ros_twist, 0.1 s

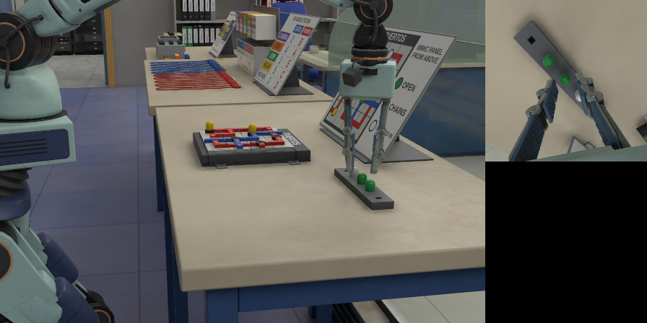R 581 -348 910, 0 1 -100, -77 64 1, 32. Base. Camera -74 -1249 1217, 40 88 -27, 91 -42 0

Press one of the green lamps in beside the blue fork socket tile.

twist: {linear: {x: 0.002, y: -0.005, z: -0.035}, angular: {x: -0.06, y: 0.02, z: 0.00}}
gripper: {position: 0.032}
cmd_vel: {linear: {x: 0.000, y: 0.000}, angular: {z: 0.00}}
